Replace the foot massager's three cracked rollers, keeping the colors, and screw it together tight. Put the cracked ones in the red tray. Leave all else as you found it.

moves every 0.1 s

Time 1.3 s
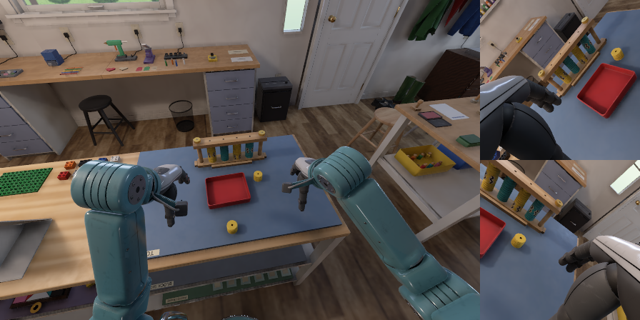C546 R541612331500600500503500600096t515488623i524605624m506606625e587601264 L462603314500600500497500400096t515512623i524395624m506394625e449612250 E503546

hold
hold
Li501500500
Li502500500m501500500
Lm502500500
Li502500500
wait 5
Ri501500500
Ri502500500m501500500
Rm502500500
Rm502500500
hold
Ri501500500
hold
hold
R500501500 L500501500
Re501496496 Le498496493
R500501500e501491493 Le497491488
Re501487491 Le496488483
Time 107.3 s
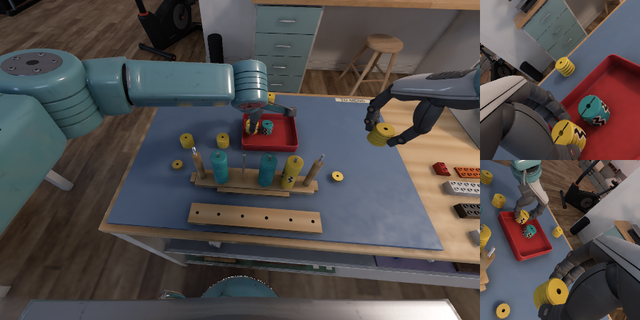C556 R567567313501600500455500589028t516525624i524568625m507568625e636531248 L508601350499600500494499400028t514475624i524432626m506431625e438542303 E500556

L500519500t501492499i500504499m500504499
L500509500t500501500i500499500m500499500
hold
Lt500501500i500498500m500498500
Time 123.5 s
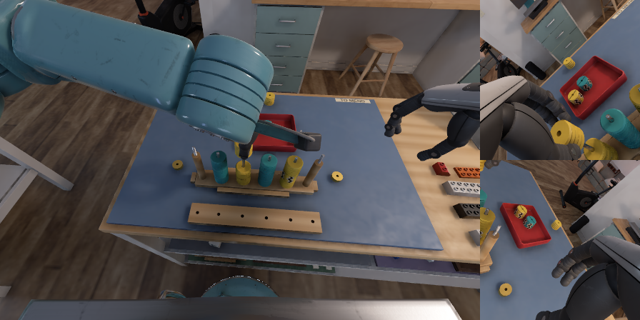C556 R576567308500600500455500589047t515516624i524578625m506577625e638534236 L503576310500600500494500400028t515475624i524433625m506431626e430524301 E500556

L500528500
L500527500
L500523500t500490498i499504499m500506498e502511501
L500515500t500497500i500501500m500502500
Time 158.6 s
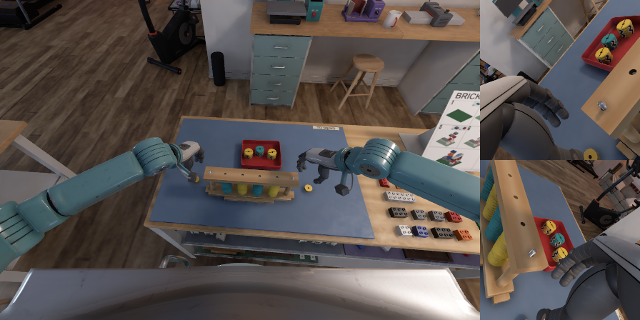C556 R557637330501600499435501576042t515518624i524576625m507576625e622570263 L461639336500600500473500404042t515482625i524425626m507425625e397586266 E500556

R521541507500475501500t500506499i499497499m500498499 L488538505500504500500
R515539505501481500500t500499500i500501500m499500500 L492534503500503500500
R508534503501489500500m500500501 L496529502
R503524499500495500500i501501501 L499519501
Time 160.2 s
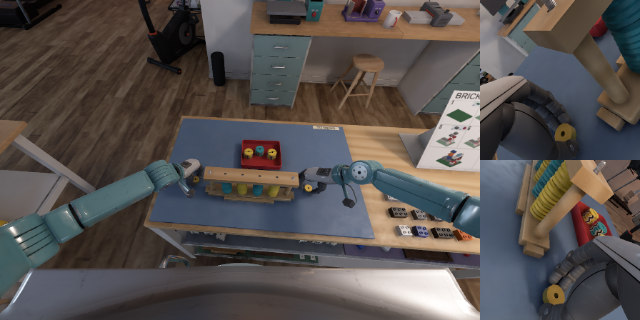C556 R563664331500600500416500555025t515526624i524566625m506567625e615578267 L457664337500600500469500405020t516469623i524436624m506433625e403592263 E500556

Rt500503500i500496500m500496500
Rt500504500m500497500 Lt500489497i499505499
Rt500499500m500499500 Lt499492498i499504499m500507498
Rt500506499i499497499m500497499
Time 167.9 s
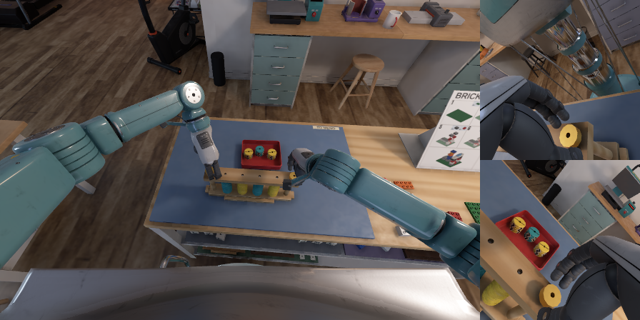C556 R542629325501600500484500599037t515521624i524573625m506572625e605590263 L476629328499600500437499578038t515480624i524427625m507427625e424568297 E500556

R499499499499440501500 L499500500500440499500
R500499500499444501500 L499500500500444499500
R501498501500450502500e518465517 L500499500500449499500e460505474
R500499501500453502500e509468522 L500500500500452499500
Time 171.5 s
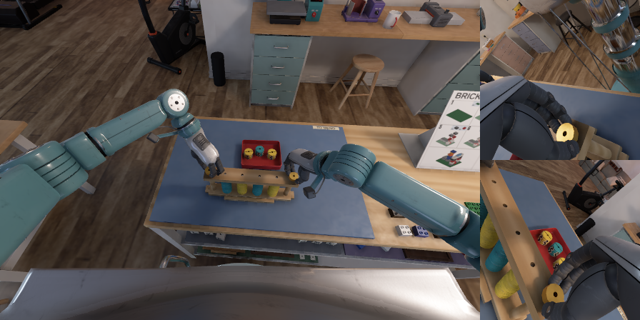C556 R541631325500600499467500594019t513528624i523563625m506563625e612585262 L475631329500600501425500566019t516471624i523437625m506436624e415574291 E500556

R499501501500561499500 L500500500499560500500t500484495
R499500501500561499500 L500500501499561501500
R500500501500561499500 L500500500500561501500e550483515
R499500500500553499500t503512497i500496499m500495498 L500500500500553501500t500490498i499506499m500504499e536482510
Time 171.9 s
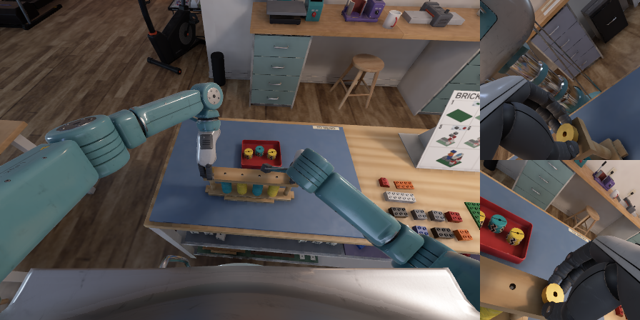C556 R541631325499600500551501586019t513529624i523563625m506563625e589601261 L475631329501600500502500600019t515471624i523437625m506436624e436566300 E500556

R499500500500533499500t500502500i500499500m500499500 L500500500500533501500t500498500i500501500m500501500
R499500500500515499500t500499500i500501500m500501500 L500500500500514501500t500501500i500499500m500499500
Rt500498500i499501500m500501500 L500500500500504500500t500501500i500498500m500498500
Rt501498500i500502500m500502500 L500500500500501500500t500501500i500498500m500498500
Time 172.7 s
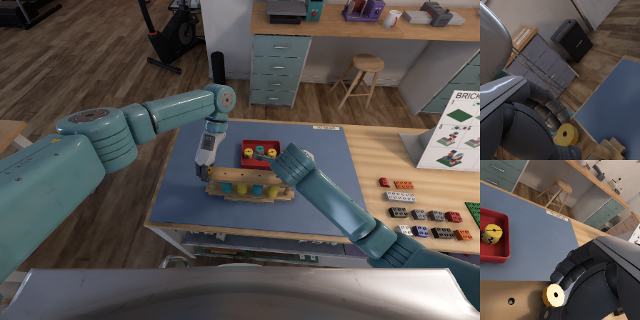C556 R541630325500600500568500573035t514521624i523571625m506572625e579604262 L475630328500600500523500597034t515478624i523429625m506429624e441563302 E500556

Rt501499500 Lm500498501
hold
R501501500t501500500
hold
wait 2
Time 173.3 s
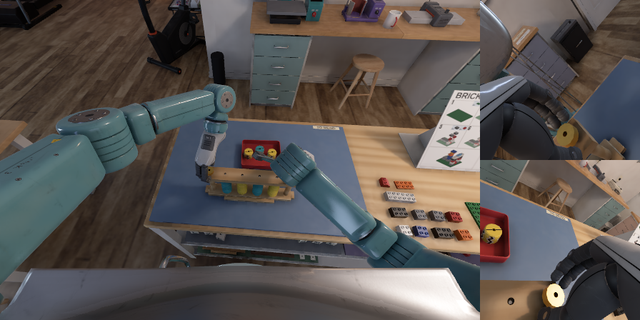C556 R541631325500600500568500573036t515521624i523572625m507572625e579604262 L475630328500600500523500597036t515479624i524428625m506427625e441563302 E500556

R500497500500478500500 L499498500500478500500
R500495500500456500500e548485494 L499495500500456500500
R500496499500446500500e559476493 L499496500500446500500
R500498499500445500500e557470494 L500498500500445500500e452509488
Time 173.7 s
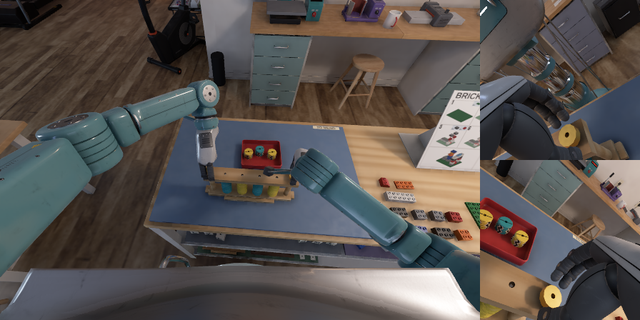C556 R541630325500600500524500597036t515521624i523572625m507572625e594598261 L475629329500600500473500596036t515479624i524428625m506427625e431566300 E500556

R499499500500444500500 L500500500500445500500
R499499500500444501500 L500500500500445499500
R500499500500445501500 L500500500500445499500e450509474
R500499500499446501500 L499500500500446499500
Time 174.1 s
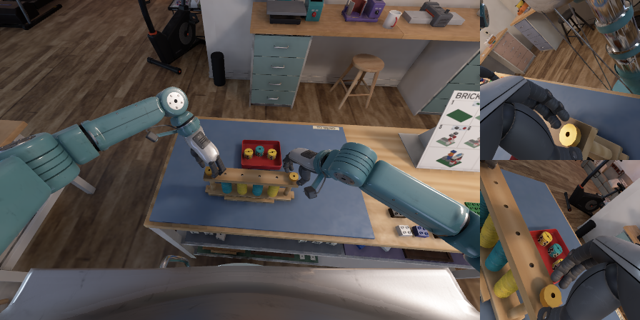C556 R541630325501600500455501589036t515521624i523572625m507572625e613584262 L475629329499600500417499555036t515479624i524428625m506427625e410570291 E500556

R500499500499448501500e517463524 L500500499500448499500
R500499501500450501500e509465529 L500500500500451499500
R501499502500452501500 L501500499500452499500e478511474
R501499502500451501500 L501500499500451499500e490529468
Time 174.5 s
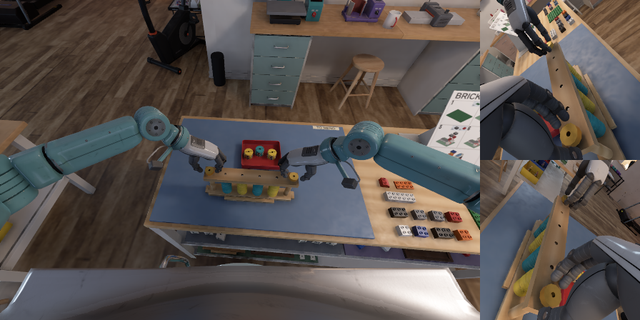C556 R541630325502600500406502535036t515521624i523572625m507572625e616571273 L475629329499600500401499484036t515479624i524428625m506427625e397573280 E500556

R499499500499449501500 L500500499500449500500e502538467
R499499500500447501500 L499500501500447500500
R499499501500445501500 L500500502501445500500
R500500501500445500500 L500500501501444500500
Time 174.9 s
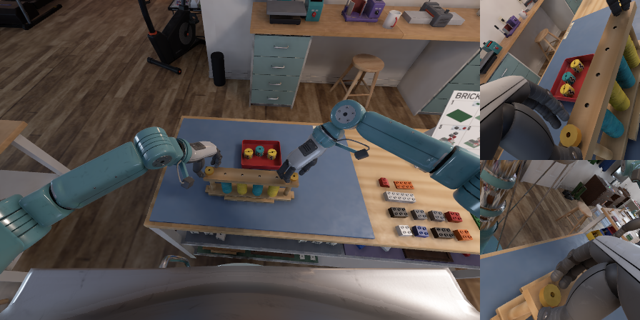C556 R541629325500600500412500452036t515521624i523572625m507572625e605571286 L475629329500600500446500416036t515479624i523428625m506427625e401587269 E500556

R500500500500445499500 L500500500500444501500
R500500500500445499500 L500500500500445501500
R500501501500445499500t500505500i500495500m500495500e461489526 L500502500500445501500t500495500i500505500m500505500
R500502501501445499500i500491500e466486522 L500503500500444501500i500510500
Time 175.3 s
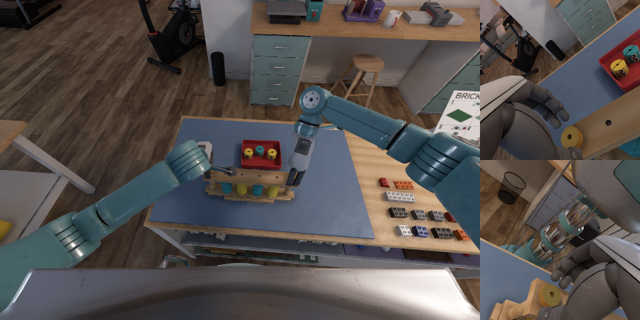C556 R541629325499600500464499407036t515521624i523572625m507572625e588568297 L475629329501600500514500401036t515479624i523428625m506427625e420599266 E500556

R500503501501457499500i500496500m500495500e476486516 L501504499500456501500i500505500m500505500
R501504500500479499500t500504500i500496500m500495500 L501504499499478501500t500501500i500505500m500505500
R501503500t500504500i500501500m500495500 Li500502500m500505500
Rt500504500 Lt501496499m500501499
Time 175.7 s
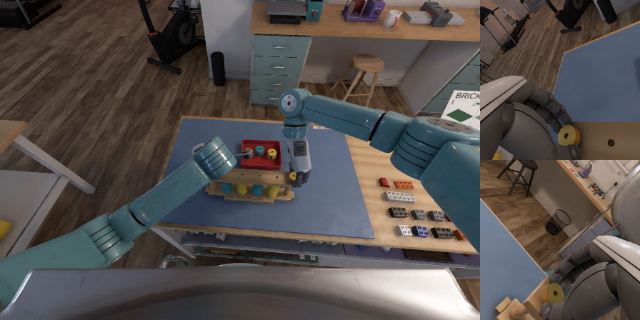C556 R541631325500600500512500401024t515527624i523566625m507566626e581565301 L475630329500600500560500420026t515476624i524436625m506435625e433601267 E500556

Rt500499500i501500500m500499500 L501501499t501487497i499505498m500504498
Rt500506498i500496499m500496498 Lt502480495i499509497m500506497
R500501500500513500500t501514496i499492498m499492497 L500501500500513500500t501484496i499508498
R499501500500536500500t502519494i499490497m499490496 L499501501500537500500
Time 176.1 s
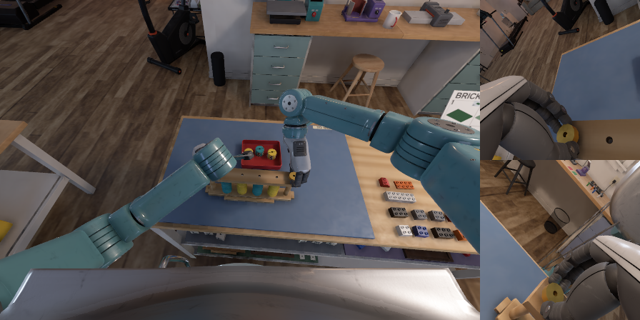C556 R541631325500600500505500400021t515529624i524564625m507565625e582565301 L475631329500600500554500416020t515472623i524438625m507437624e431601267 E500556

R499501500500553500500i499492498 L499501500500554500500t501485496i499508498m499506498e443485498
R499500500500559500500t501512497i499495499m500493498 L500501500500560500500t501483495
R500500501500560501500 L500501500500561500500
R500500501500560501500 L499501500500561500500m500506498
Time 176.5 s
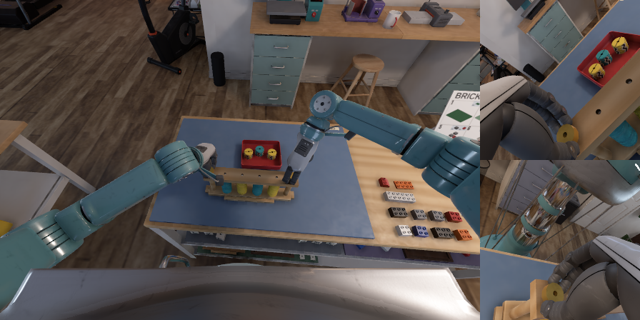C556 R541631325500600500430500428020t516529624i524564625m506564625e598569292 L475631329499600500475500403019t516472624i524438625m506437624e408593267 E500556

R500500501500558500500t500513496m500493497 L499501500499559499500
R500501501500555500500t500515496i499494498m500492497 L499501500499555499500
R500501501500553500500t501518495i499492498m499491496e531495470 L499501500499553499500e488467525
R500500501500552501500 L498501500499552500500
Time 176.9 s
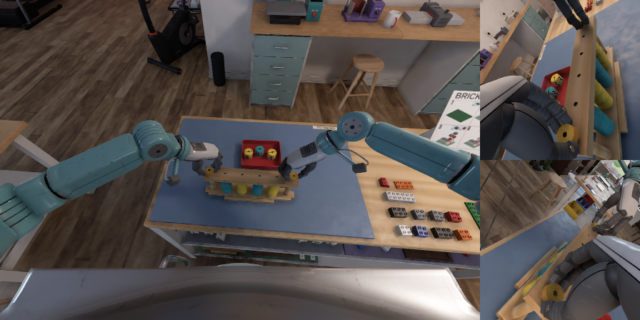C556 R541631325501600500400501502019t516529624i524563625m507564625e614569278 L475631329499600500412500452019t516471623i524438625m506437624e397579275 E500556

R499501501500550501500e513513469 L498501501500551500500
R498500500500551501500e498536462 L499501501500552499500i498509497
R499500500500554500500e485548461 L499501501499554499500
R500501501500557500500 L499501501499556500500
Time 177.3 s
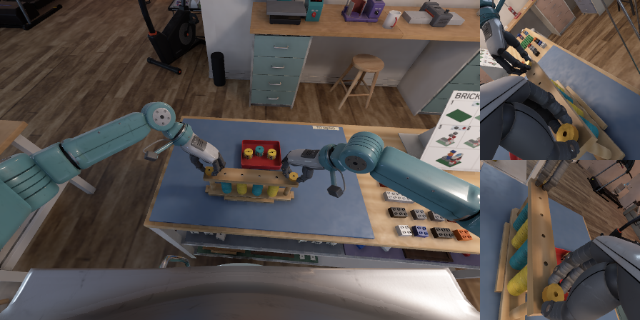C556 R541631325500600499428501569019t514529624i524563625m506564625e615581264 L475631329500600500403500525019t516471623i524437625m506436624e406574286 E500556

R500501502500559500500 L499501501500559500500
R500501502500560499500 L500500501500560500500
R500501501500561499500 L500501500500561501500e556481525
R500501501500561499500 L500501500500561501500
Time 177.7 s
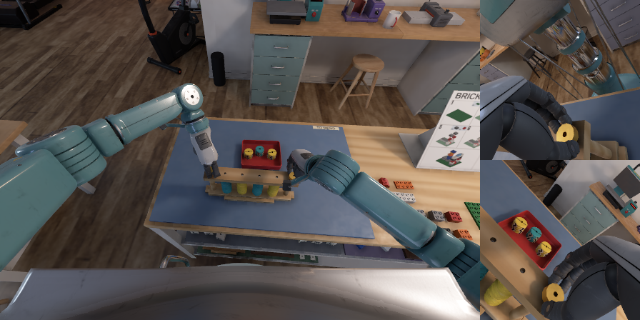C556 R541631325499600499506501600019t514529624i524563625m506564625e598598258 L475631329501600500456500590019t516471623i523438625m506437624e427568298 E500556

R500501501500561499500i499494498 L500500500500560501500t500485496
R500501500500548499500t501508498i499497499m500496499 L500500500500547501500t500493498i500504499m500503499
R499500499500527499500t499500500i500501500m500501500 L500500501500526501500t500500499i500499500m500499500
R499500499499510499500t500499500 L500500500500510501500t500501500
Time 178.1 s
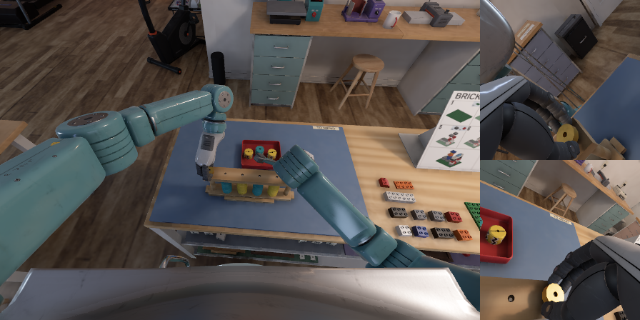C556 R541631325499600501566500575020t514528624i524563625m506564625e577605259 L475631329501600500520500598020t516472623i524437625m506436625e441565301 E500556

Rt500498500i500502500m500502500 Lt500501500i500498500m500498500
R500501500t501498500i500502500m500502500 Lt500502500i500498500m500498500
Rt501497500i500503500m500503500 L500500501500500500500t500503500i500497500m500497500
Rt501494500i500507500m500506500 Lt500506500i500493500m500494500
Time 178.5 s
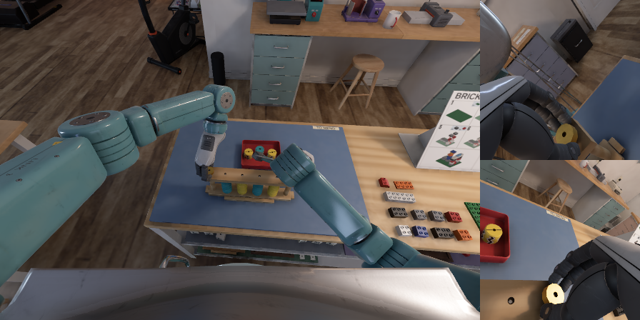C556 R541631325500600500568500574026t514526624i524566625m506567625e576605259 L475631329500600500523500597025t516474623i524434625m506433625e442565301 E500556

Lt500505501
Ri500505500 Li500495500
Rt500499500m501502500 Lm500498501
R500498500500485500500 L500499499500485500500
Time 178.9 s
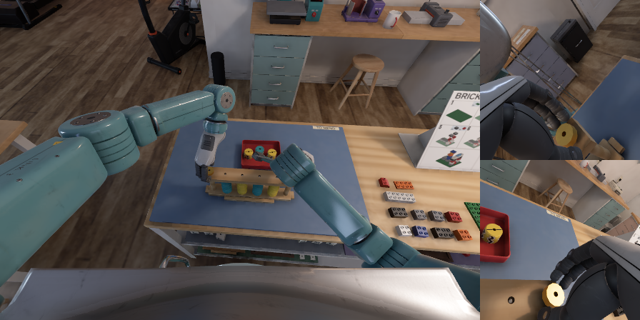C556 R541631325500600500567500574036t515521624i524572625m506572625e576605259 L475631329500600500523500597036t515479624i524428625m506428625e442564301 E500556

R500495501500461500500 L500496499500461500500e473504498
R500495500500445500500 L499496500500444500500e456507494
R500498499500440500500 L500497500500439500500
R499499499500439501500 L500499500500439499500
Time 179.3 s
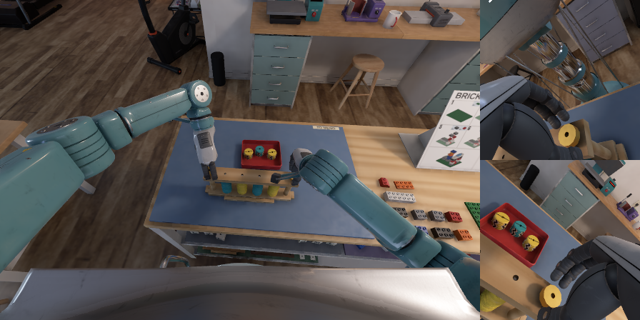C556 R541630325501600500505500600037t515521624i524572625m507573625e597598257 L475629329499600500455499589037t515479624i524428625m506427626e426567298 E500556

R499499500499439501500 L500500500500439499500
R500499500499440501500 L499500500500440499500e447510471
R500499501500441501500e532454525 L499500500500441499500
R500499501500443502500e523451534 L500500500500443499500
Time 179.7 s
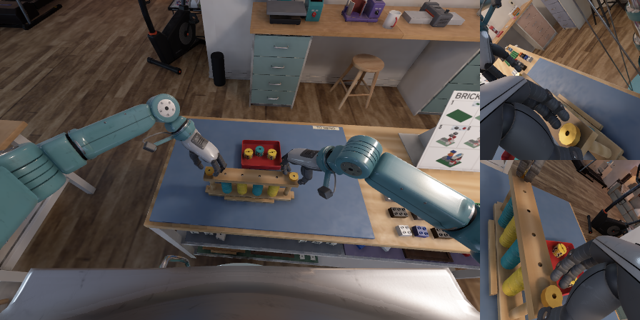C556 R541630324502600500426502567037t515521624i524572625m507573625e614581264 L475630329499600500403499522037t515479624i524428625m506427626e405572286 E500556

R502499502500448502500e509461535 L501500499500447499500e471510471
R502499502500451501500 L502499499500450499500e486526467
R500499501499448500500 L502499499500448499500e503544460
R499499500499444500500 L500500500501444500500e515546462
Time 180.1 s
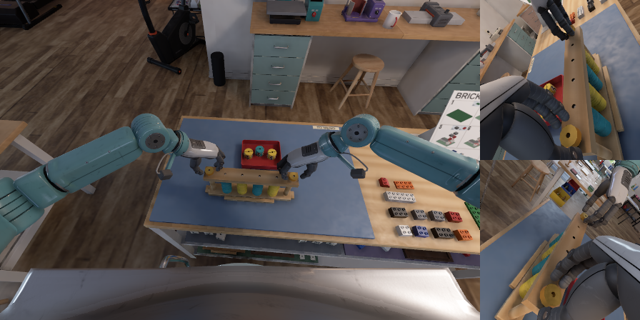C556 R541630325501600500400501498037t515521624i524572625m507573625e613571277 L476629328500600499414500449037t515479624i524428625m506427626e399582272 E500556

R499499501500441501500 L498501501501441500500
R500500500500439501500 L499500502501439500500
R500500500500439500500 L500500501500438500500
R500500500500439499500t500503500i500498500m500497500 L501500500500438500500t500497500i500502500m500503500
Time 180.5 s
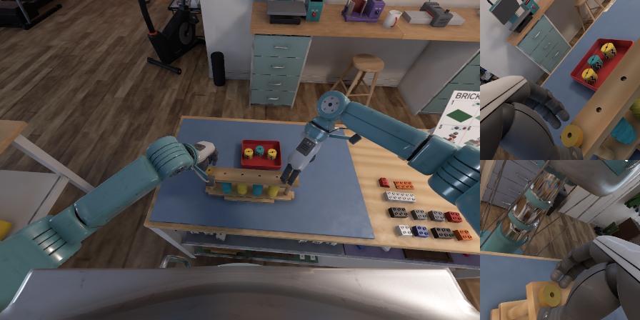C556 R541630325499600500437500422037t515521624i524572625m507573625e596571292 L475629329501600500484500401037t515479624i524428625m506427626e413597263 E500556

R500501501500439499500t500506500i500493500m500495500e457489528 L501501500500439501500t500495500i500505500m500506500
R500502501500441499500i500491500m500495500e463483525 L501502499500442501500t500495500
R500503501501461498500t500505500i500496500m500495500 L501503498500461501500t500499500i500505500m500506500
R501503501501485498500t500504500i500496500m500495500 L501504499t500501500i500505500m500505500
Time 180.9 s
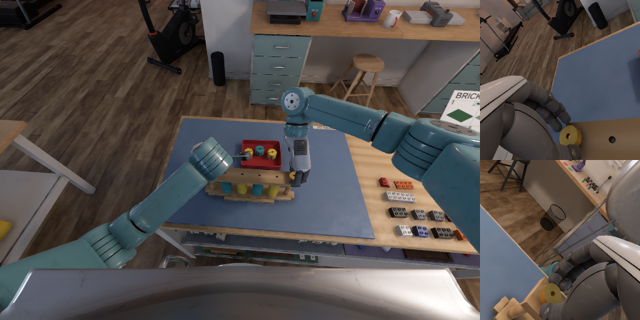C556 R541630325499600500509500400025t515526624i524566625m507568625e582565301 L475630329501600501557500418028t515475624i524432625m506433626e435604263 E500556

R500503500500497499500t500504500i499500500m500495500 Li500505500
Rt500504499i499497499m500498499 L501502500500500501500t500495499i500501500m500501499
Rt501508498i499495499m500497498 Lt501486498i499504499m500504498
R500501500500503500500t501514496i499492498m499494497 L501500500499503500500t502479495i499506498m500508497
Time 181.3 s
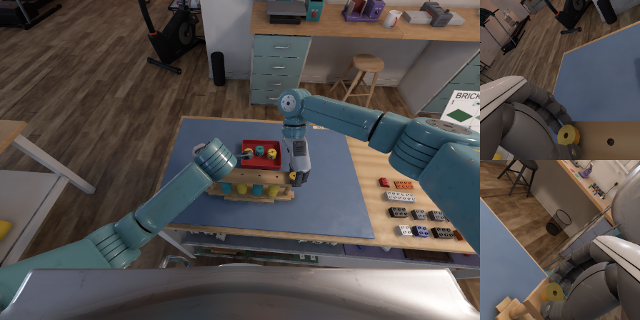C556 R541631325500600500512500401021t515529624i524565625m507566625e581566301 L475631329500600501559501420023t515474624i523436625m506437625e436604263 E500556

R500501500500522500500t501513496 L500500500499522500500t502480494i499508497m500508496
R500501500500545500500m499494498e527505487 L499500501500545500500t502481494i499509497m500510496e452492498
R499500500500557500500t501514496i499492498m500493498 L499500500500557500500t501481494
R499500500500560501500t502516495i499491497m500492497 L500500500500560500500t500481494
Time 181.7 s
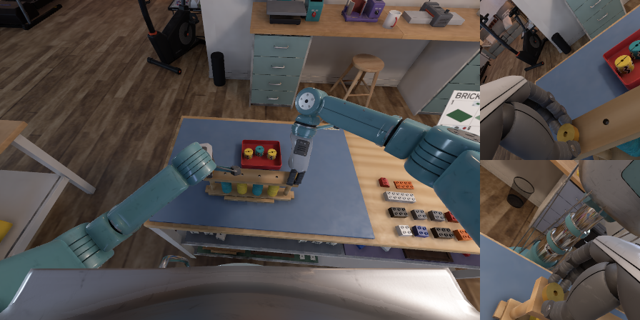C556 R541631325501600500460500409019t515530624i524564625m506565625e590568297 L475631329499600500510500401019t517472624i523438625m506438624e420601262 E500556

R499501500501560501500t501514496i499492498m500493498 L500500500500561500500
R500500500500560500500t501513496i499493498m500494498 L500500500500561499500
R500500501500558500500t501515495i498492498m500494498 L499500500499559499500
R500501501500556501500t502518494i498491497m500492497 L499500500499556499500
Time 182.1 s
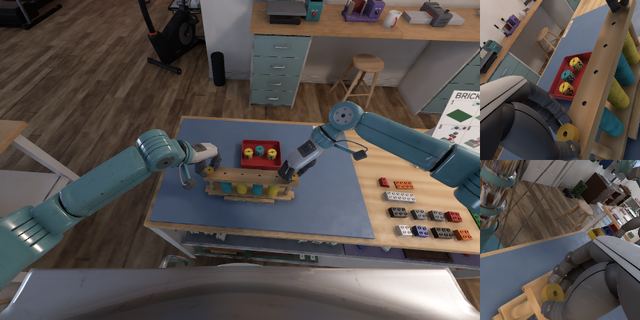C556 R541631325501600500404501472019t515529624i524563625m506564625e609570283 L475631329499600500431499428019t517471624i523437625m506437625e402589268 E500556

R500501501500554501500 L499500500499554499500e492470529
R499500500500551501500e518506470 L499500500500552499500t499482495i499508498
R498500500500550501500e506524466 L499500500500552499500
R498500500500552500500e491542462 L499500500499553500500
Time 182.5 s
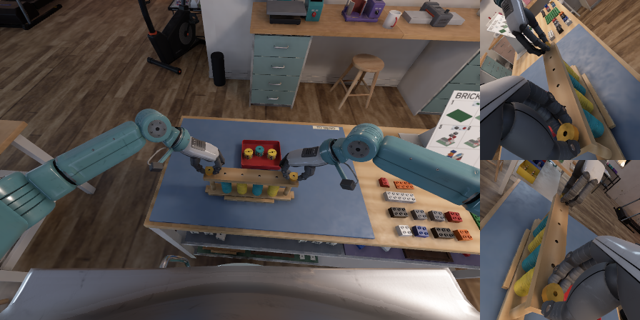C556 R541631325501600500407501537019t515529624i524563625m506564625e617574269 L475631329500600501401500487019t517471624i524437625m506437625e402579279 E500556

R499500501500555500500e479548465 L499500500499555500500
R500501501500558500500 L499500501500557500500
R500501501500560500500 L499500500500559500500
R500500501500561499500 L499500501500560500500e552479529
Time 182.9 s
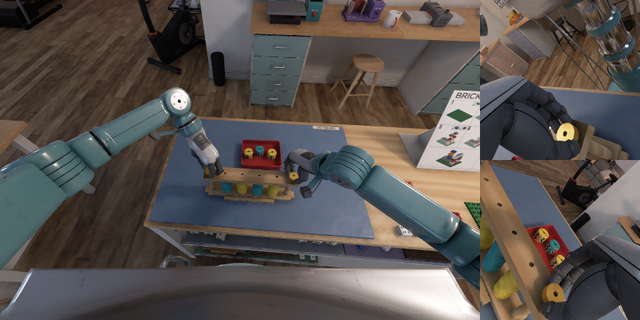C556 R541631325500600499462500593019t514529624i524563625m506564625e606592258 L475631329500600500422500563019t516471624i524437625m506437625e420574293 E500556

R500500501500561499500 L499500501500560500500
R500500501500561499500 L499500501500560501500e550478517
R499500500500556499500t503513496i499494498m500495498 L499500500500555501500t499487496i499505498m500507497
R499500500500537499500t501504499i500498499m500499499 L499500500500536500500t500496499i500501499m500502499
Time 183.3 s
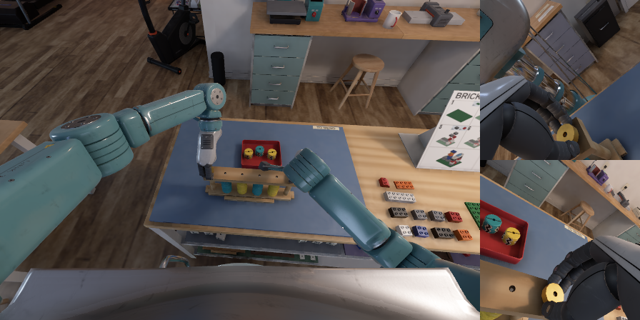C556 R541631325499600500547500588019t514529624i524563625m506564625e580605258 L475631329500600500498500600019t515471624i524438625m506437625e440565301 E500556

R499500499499517499500t500499500i500501500m500501500 L499500500500517500500t501500500i500499500m500499500
R499500499499506499500t500499500i500502500m500501500 Lt501501500i500498500m500499500
Rt500498500i500502500m500502500 Lt501502500i500498500m500498500
Rt500498500i500503500m500503500 Lt500502500i500497500m500498500
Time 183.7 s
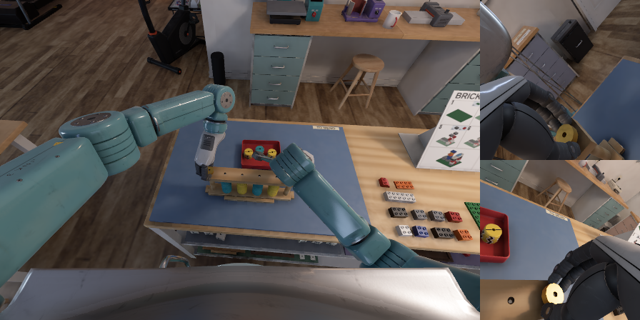C556 R541631325500600500568500573023t514527624i524565625m507566625e575606259 L475631329500600499523501597023t516473624i524435625m507434625e442565301 E500556

Rt501494500i500507500m500507500 Lt500506500i500493501m500494500
Li500493501m500492500
Ri499505500 Lm500494500
hold
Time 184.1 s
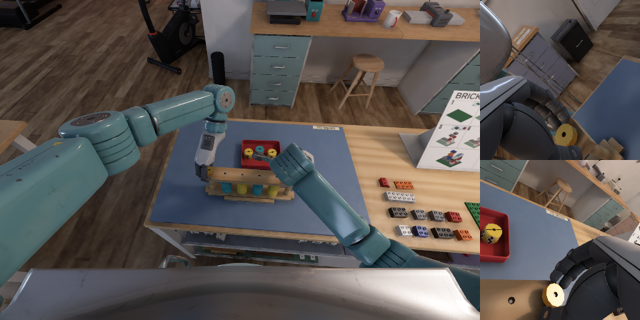C556 R541631325500600500568500573034t514522624i524571625m507572625e575606259 L475631329500600500522500597034t516478624i524429626m507428625e442565301 E500556

R500500500500494500500 L500500500500495500500i500499500
R500497501500473500500 L500497500500473500500m500501500e483500500
R501495501500451500500 L500495499500451500500
R500496500500441500500e565476493 L500496500500441500500
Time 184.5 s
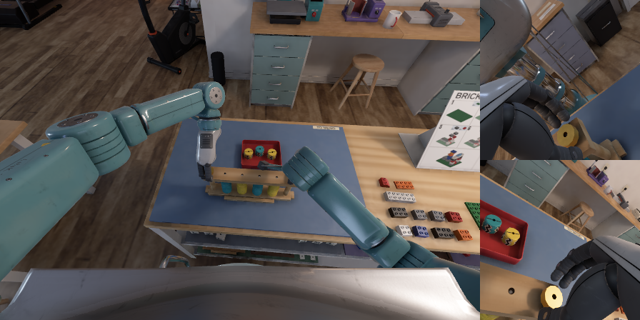C556 R541630325501600500537500593036t515521624i524572625m507573625e586603257 L475630329500600500486500599037t516479624i524428626m507427625e434565300 E500556

R499499499500439500500e565468497 L500499500500440500500
R499500499499439501500 L500499500500439499500
R500500499499439501500 L500500500500439499500
R501499499500441501500 L500499500500441499500e449508471
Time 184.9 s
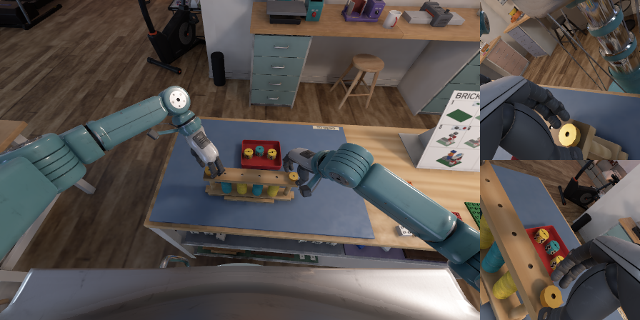C556 R541630325502600499451501587036t515521624i524572625m507573625e609589260 L475630329499600500415499552036t516479624i524428626m507427625e412572291 E500556

R500499500500444502500e525459526 L500500500500443499500
R500499501500446502500e516457535 L500500499500445499500
R502499502500447501500e503466537 L501500499500447499500e477518468
R502499502500446500500 L502499499501447499500e495539460
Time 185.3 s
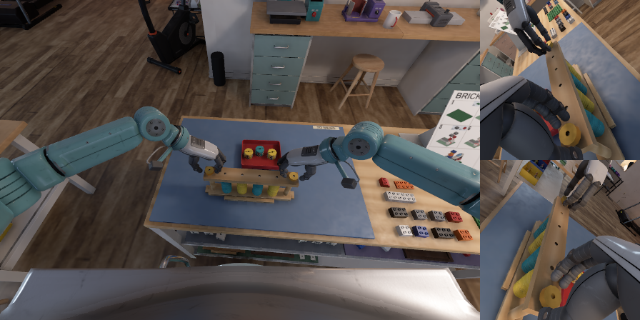C556 R541630325501600500403501526036t515521624i524572625m507573625e616572272 L475630329499600500403499475036t516479624i524428626m507428625e398575279 E500556

R500499501499444500500 L501499500501444500500e510548458
R499499500499442501500 L499499501501441500500
R500499500500440501500 L499500502501439500500
R500500500500439500500 L500500502501439500500
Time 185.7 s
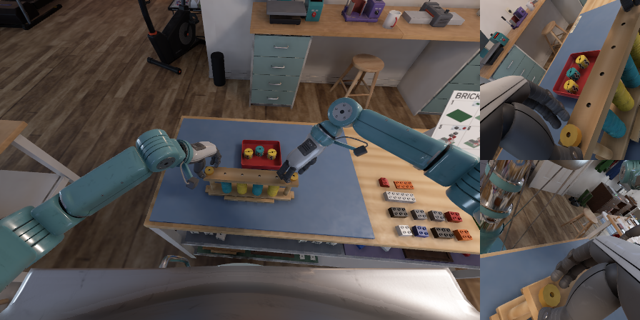C556 R541630325499600500416500445036t515521624i524572625m507573625e603572287 L475630329500600500454500411036t516479624i524428626m507428625e405592265 E500556

R500500501500439499500 L500500501501439500500
R500501500500439499500t501505500i500496500m500495500 L500500500500438500500t500495500i500506500m500505500
R500502500500439499500t501510500i500491500m500490500e460484527 L500502499500438500500
R500503501500452499500t501504500i500499500m500499500e472479521 L501503499500452501500i500506500m500505500
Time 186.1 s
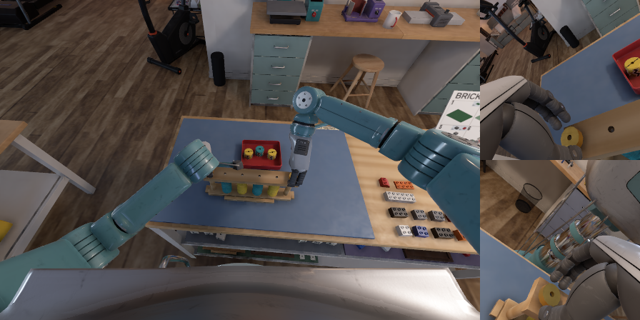C556 R541630325499600500490500401029t515525624i524569625m507569625e585568299 L475630329501600500540500409030t515477624i524432626m507431625e429603263 E500556

R501503501501476499500t500499500i500501500m500499500 L501504499500476502500t500501500i500506500m500505500
Rt500498500i500501500m500497500e497494504 Lt500499500i500502500m500501500
R500502500t500505499i500496500m500495499 Lt500494499i500503499m500502499
Rt501514497i499492499m500493498 Lt501486497i499506498m500505498
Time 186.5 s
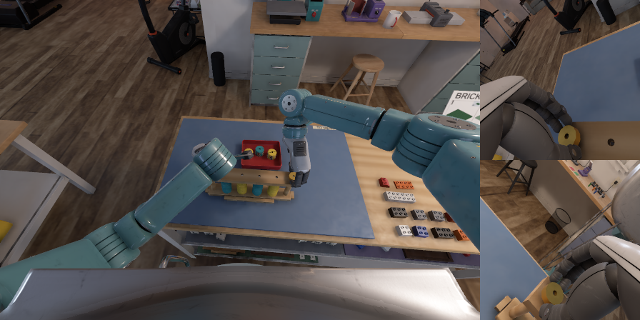C556 R541631325499600500511500401026t515526624i524568625m507566625e581564302 L475631329500600500559501419025t515475624i524436626m507434625e436604263 E500556

Rt502519495i499490498m499491497 Lt501480495i499509497m499509497
R500500500500513500500t501514496i499494498m499493497 L500501500500513500500t501484496i499507498m499506498
R500500500500536500500t501511497i500495499m499494498 L500501501500536500500t501483495i499508498m499506498
R500500500500553500500 L499501500499554500500t501482495
